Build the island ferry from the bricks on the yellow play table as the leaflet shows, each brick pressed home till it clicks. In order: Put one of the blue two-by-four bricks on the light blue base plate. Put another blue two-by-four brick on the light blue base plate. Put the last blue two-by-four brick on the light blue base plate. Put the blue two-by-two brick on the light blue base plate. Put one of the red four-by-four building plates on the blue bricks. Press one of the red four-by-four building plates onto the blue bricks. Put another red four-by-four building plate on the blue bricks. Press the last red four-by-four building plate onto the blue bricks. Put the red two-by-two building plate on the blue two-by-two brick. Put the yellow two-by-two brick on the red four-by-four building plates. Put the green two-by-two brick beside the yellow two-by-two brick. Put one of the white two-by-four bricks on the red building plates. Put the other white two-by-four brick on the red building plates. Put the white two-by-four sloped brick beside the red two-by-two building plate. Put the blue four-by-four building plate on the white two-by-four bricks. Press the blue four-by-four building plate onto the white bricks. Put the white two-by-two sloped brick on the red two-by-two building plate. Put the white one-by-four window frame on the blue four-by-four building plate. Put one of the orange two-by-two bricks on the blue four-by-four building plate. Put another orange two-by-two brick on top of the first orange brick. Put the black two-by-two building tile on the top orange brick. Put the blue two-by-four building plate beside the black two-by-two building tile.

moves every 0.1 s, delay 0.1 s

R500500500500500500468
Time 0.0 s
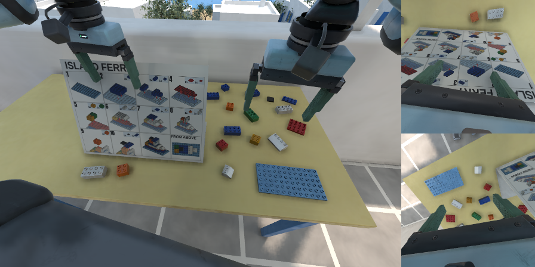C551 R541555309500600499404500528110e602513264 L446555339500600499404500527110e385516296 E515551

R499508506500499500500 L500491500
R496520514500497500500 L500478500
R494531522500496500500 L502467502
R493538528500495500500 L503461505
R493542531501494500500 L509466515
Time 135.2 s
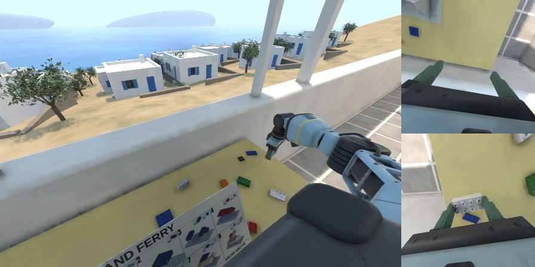C537 R598644394500600500425500434062e603571319 L373548262500600501414501449110e370528193 E469537

B491472490
B490470489
B489468488
B489467488
B489465487
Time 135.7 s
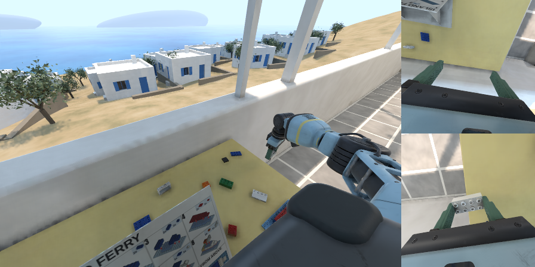C537 R597644394500600500425500434062e603571319 L373548262500600501414501449110e370528193 E469537

B488464487
B487463486
B487462486
B487461486
B487460485
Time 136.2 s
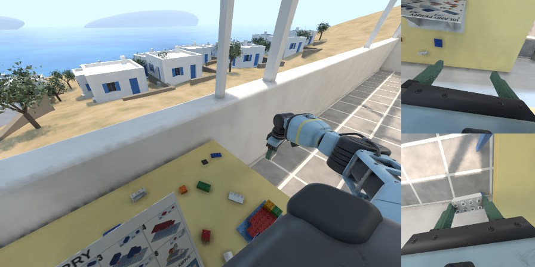C537 R598644394500600500425500434062e603571320 L373548262500600501414501449110e370528194 E469537

B487460485
B487460485
B487460486
B487461486
B487462486
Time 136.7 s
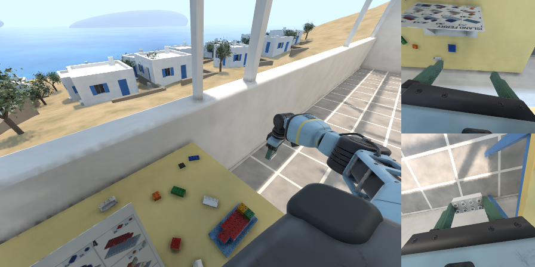C537 R597644394500600500425500434062e603570319 L373548262500600501414501449110e370527193 E469537

B487462486
B487463486
B488465486
B489466487
B490467488
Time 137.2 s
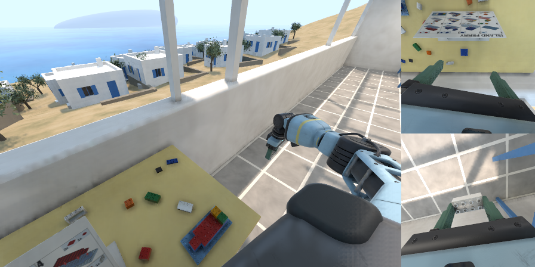C537 R597644394500600500425500434062e603571319 L373548262500600501414501449110e370528193 E469537

B490469489
B490471489
B491474490
B492476491
B493478492
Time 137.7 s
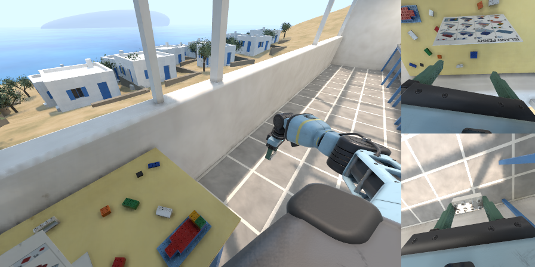C537 R597644394500600500425500434062e603571320 L373548262500600501414501449110e370528193 E469537

B494480493
B494483494
B495486495
B496488496
B497491497
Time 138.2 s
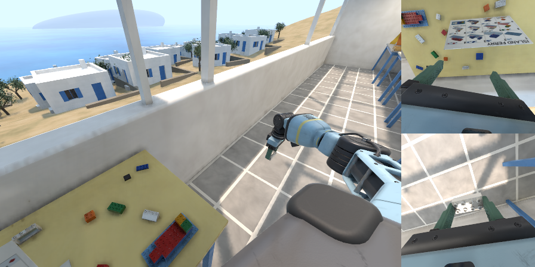C537 R597644394500600500425500434062e603571320 L373548262500600501414501449110e370528194 E469537

B498495498
B500498499
hold
hold
hold
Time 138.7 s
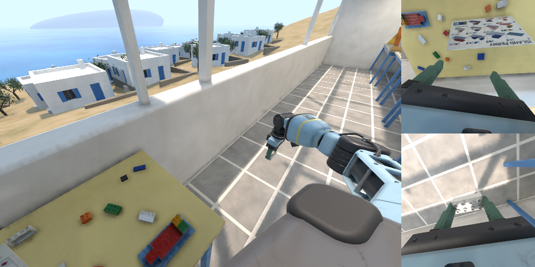C537 R598644394500600500425500434062e603571319 L373548262500600501414501450110e370527193 E469537

hold
E504500
E524503
E555509
E588515
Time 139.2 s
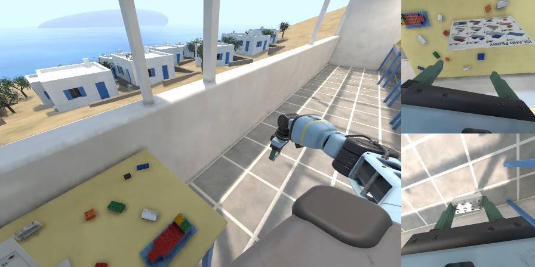C537 R611643385500600500420500440062e610570310 L377548273500600501410501457110e367527205 E474537

E612519
E619519
E607517
E579513
hold
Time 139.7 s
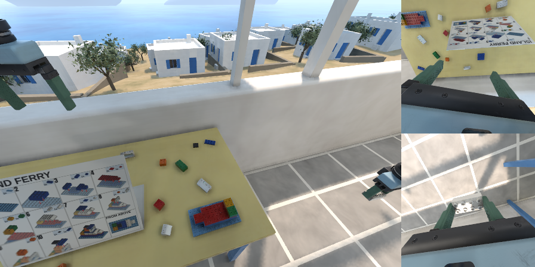C543 R678642302500600500400500493062e637568239 L420546333501600500401501512110e375525281 E506543

hold
hold
hold
hold
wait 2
R484500502500495500500
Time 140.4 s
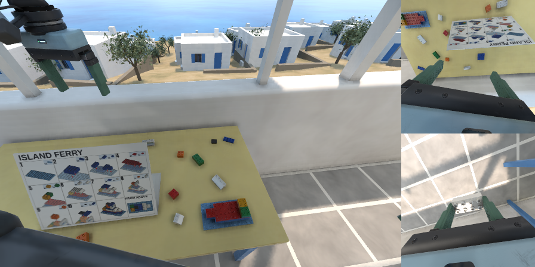C543 R682641289500600500400500500062e637568230 L427546339501600500402501519110e379525290 E510544

R467500503500489500500
R454500503500485500500
R447500503500483501500
R444500504500482501500
R444500505500482501500
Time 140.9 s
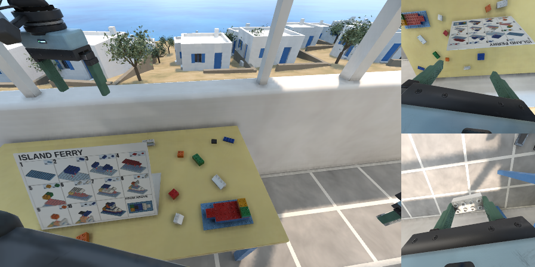C543 R658641292501600500404500473062e640566220 L427546339501600500402501519110e379525290 E510544

R444500505500481500500
R444500504500481500500
R444500504500482501500e499502505
R444500505500482501500
R444499505500482500500
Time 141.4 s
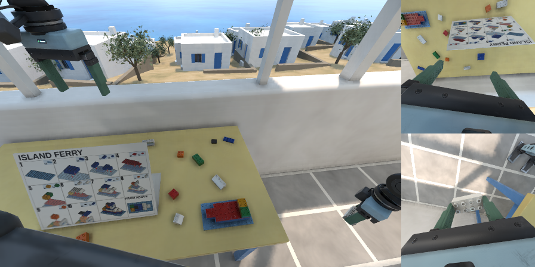C543 R628641294500600500418500442062e639568221 L427545339501600500402501519110e379525290 E510544

R445499504500482500500
R444500505500482500500
R445500505500482500500
R444500505500482500500
R444499505500482500500
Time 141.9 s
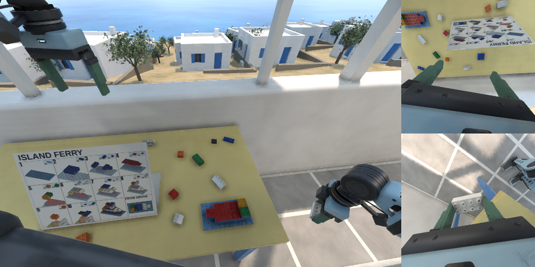C543 R598641297500600501442501418062e634575231 L427545339501600500402501519110e379525290 E510544

R444499504499482500500e483513528
R445500504499482500500
R445500505500482500500
R445500504500482500500
R445499504500482500500
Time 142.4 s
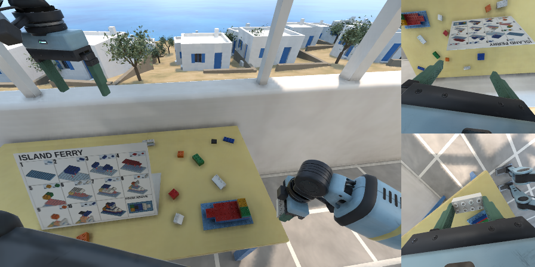C543 R568641300500600500473500404062e623584247 L427546339501600500402501519110e379525290 E510544

R445500504500482500500
R445500505500482500500
R446500504500482500500
R455500503501485500500
R467499502501489501500
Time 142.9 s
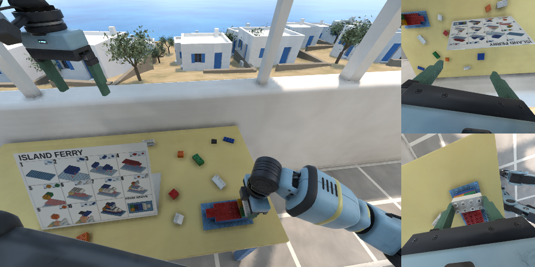C543 R540641303501600500505500400062e605589263 L427546339501600500402501519110e379525290 E510544

R483500501
R495500501
R500500500500500500500
hold
R499501500
R497506501
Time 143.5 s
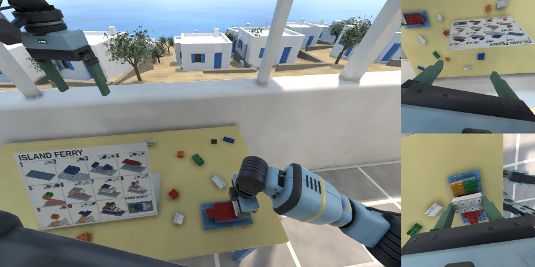C543 R536641303500600500510500400062e602590265 L427546339501600500402501519110e379525290 E510544

R496511502500499499500
R497510501
R498508500
R500511501e500501500
R502514501
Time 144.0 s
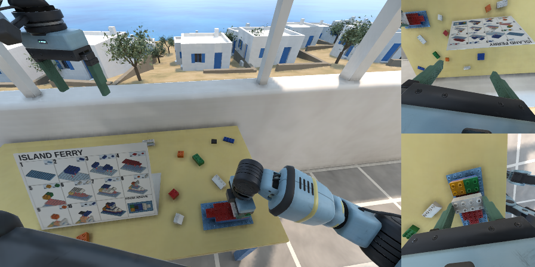C543 R534646304501600500511500401062e600591265 L427546339501600500402501519110e379525290 E510544

R503511501
R503507500
hold
R501503498
hold
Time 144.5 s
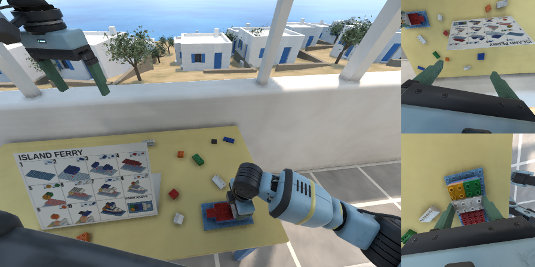C543 R535650304500600500511500401062e600592264 L427546339501600500402501519110e379525290 E510544

R499501497
hold
R498501499
R499503500
R499507501
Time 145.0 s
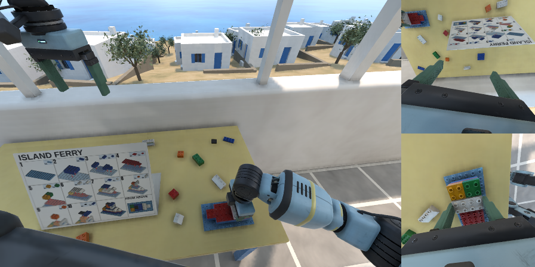C543 R535650303501600501511500401062e600592264 L427546339501600500402501519110e379525290 E510544

R500509501
R500510501
R500511501500500499500
R500511501
R500511501500500501500
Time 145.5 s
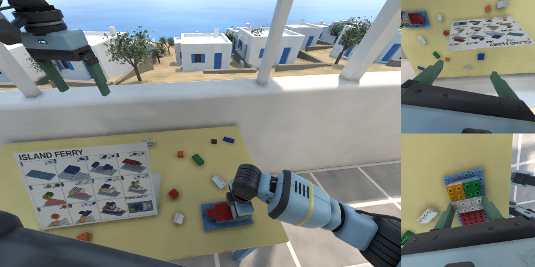C543 R535651304501600500511500401062e599592265 L427546339501600500402501519110e379525290 E510544

R500512501500500503500
hold
hold
R500506500
R500502500500500500510
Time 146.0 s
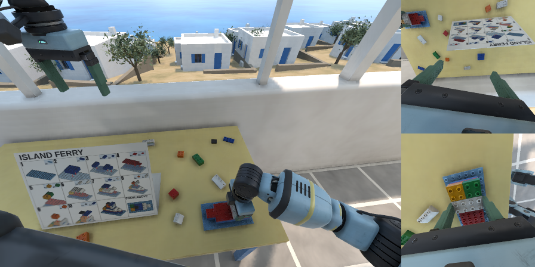C543 R535651304499600500511500401062e600593264 L427546339501600500402501519110e379525290 E510544

R500501500500500500509
hold
hold
R500496500
R500479500
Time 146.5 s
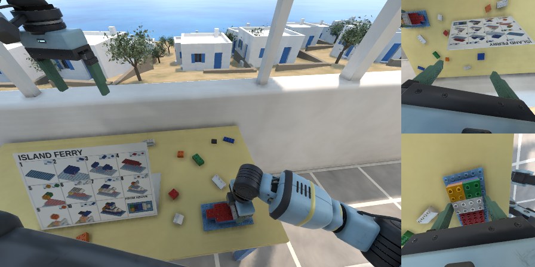C543 R535651303499600499511500401071e600592264 L427545339501600500402501519110e379525290 E510544

R502464501
R515469500
R531482500
R545489500
R552490500
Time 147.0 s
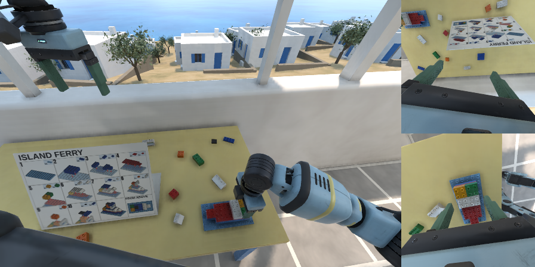C543 R544638303499600500511500401071e610586261 L427546339501600500402501519110e379525290 E510544

R554491500
R555492500
R554492500
R555491500500501499500e528479474
R555491500
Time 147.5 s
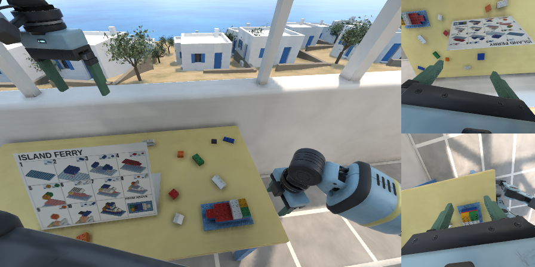C543 R573633303499600500511500401071e627576246 L427546339501600500402501519110e379525290 E510544

R555491500
R555491500
R554491500
R545492500500500499500
R533494500
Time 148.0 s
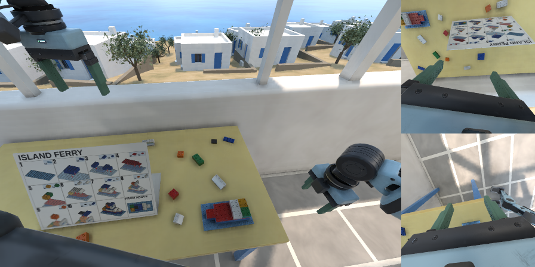C543 R602628302500600500510500401071e636567234 L427545339501600500402501519110e379525290 E510544

R517497500
R506500500
hold
hold
hold
hold
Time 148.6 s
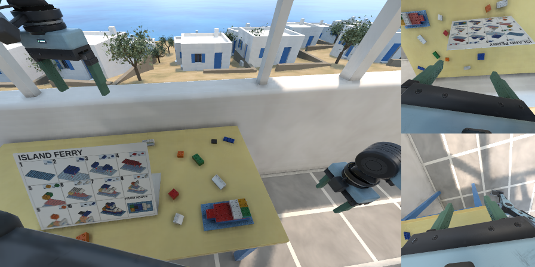C543 R608627302500600500510500401071e637566232 L427545339501600500402501519110e379525290 E510544

R499500500
hold
R499500500
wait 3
R500496501 L500496500
R500487502501500500500e497496498 L500487499501500500500e500490497
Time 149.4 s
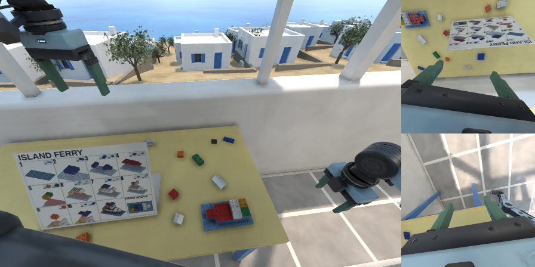C543 R608626303500600500510500401071e637566232 L427545339501600500402501519110e379525290 E510544

R500477502502500500500e494492496 L500477498502500500500e501480495
R501470502502500500500e492487495 L500470497e503476494
R500474500e491487496 L500474498500500500500e505478496
R500478500e490487497 L500477500e505478495
R500486499e489489497 L500486502e506481494
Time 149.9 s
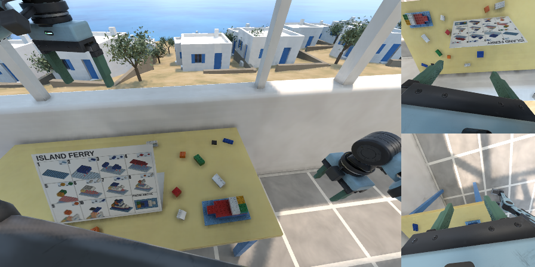C543 R610624313500600502510502401071e635573240 L429543347501600503402501519110e383526297 E510544

R499497497498500500500e487494497 L501497503498500500500e506486495
R499505497498500500500e491501499 L501505503
L500506503
L500504501
L500495499501500500500
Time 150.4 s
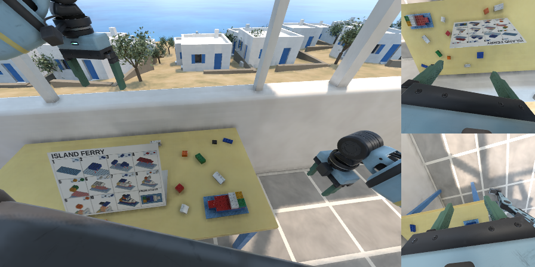C544 R611630318500600500510500401071e633577245 L430549354501600500402501519110e386528302 E510544

hold
L497505496500499500468
L492518491500498500500e486506489
L487530484500497500500e478512482
L483538479500496500500e473516476
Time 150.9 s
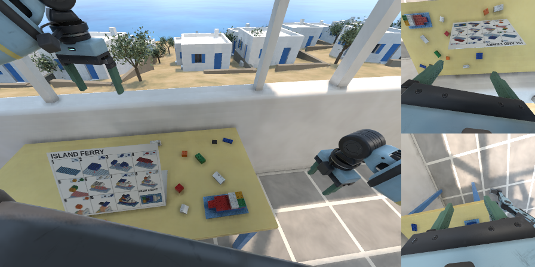C543 R611630318500600500510500401071e633577245 L427556351501600501401500517110e380531298 E510544

L481543476500495500500e472520473
L481544476500495500500e474520472
L481543476500495500500
L481544476499495500500
L481543476500495499500
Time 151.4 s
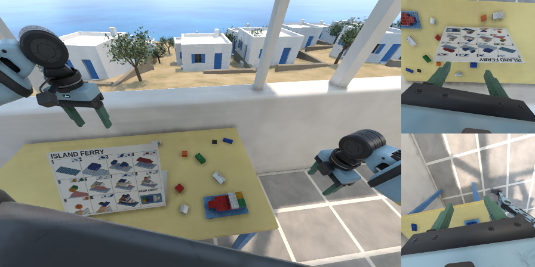C543 R611630318500600500510500401071e633577245 L417580338500600500400500507078e366541282 E510544

L481543477500495500500
L481544476500495500500
L482544476500495500500
L481544476500495500500
L481543477500495500500
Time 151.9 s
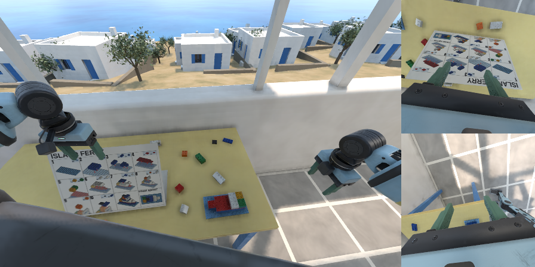C543 R611630318500600500510500401071e633577245 L407604325500600501400500497078e358546265 E510544

L481544476500495500500
L481544476500495500500
L481544476500495500500
L482544476500495500500
L482544476500495500500
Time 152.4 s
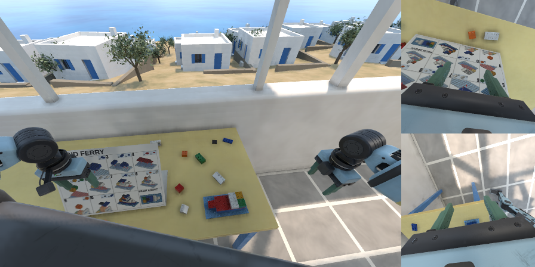C543 R611630318500600500510500401071e633577245 L396628312500600500401500488078e355546253 E510544

L481544476500495500500e498501489
L480544476500495500500e499502492
L482543477500495500500e499503496
L481545475500495500500
L482544477500495500500
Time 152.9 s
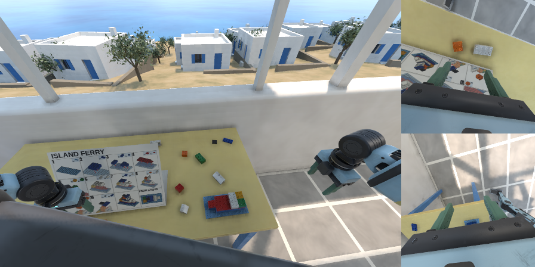C543 R611630318500600500510500401071e633577245 L386652299500600500402500478078e355547250 E510544

L483540478500495500500
L487532482500496500500
L491521488
L496509495500499500500
hold
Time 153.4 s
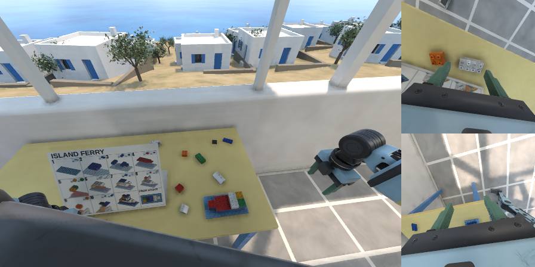C543 R611630318500600500510500401071e633577245 L380667291500600500404500473078e356549254 E510544

hold
L496505501
L493509502
L495511502
L498511501
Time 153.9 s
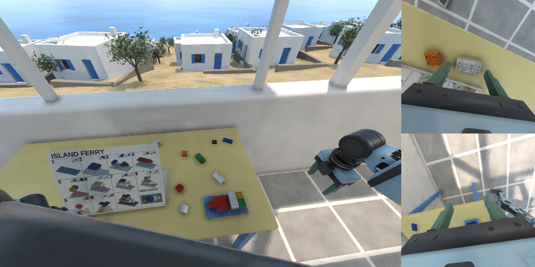C543 R611630318500600500510500401071e633577245 L378670292499600500404499473078e356551256 E510544

L500513500
L500514499
L501511499
L500505500
hold
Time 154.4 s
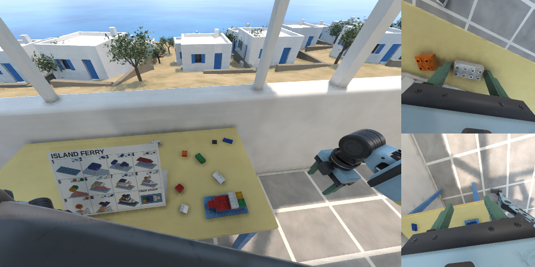C543 R611630318500600500510500401071e633577245 L378676292499600500404499473078e358554261 E510544

L500500500500500499500
L500500500500500499460
L499500500500500500460
L500500500500500500460
L500500500500500500490
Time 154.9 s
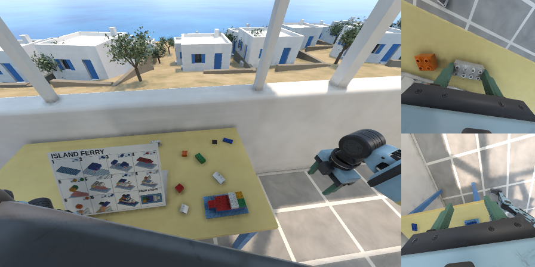C543 R611630318500600500510500401071e633577245 L378676292500600500404500473063e357554261 E510544

L500497500500500500490
L500486500500500500490
L500473501
L500467500
L501466500
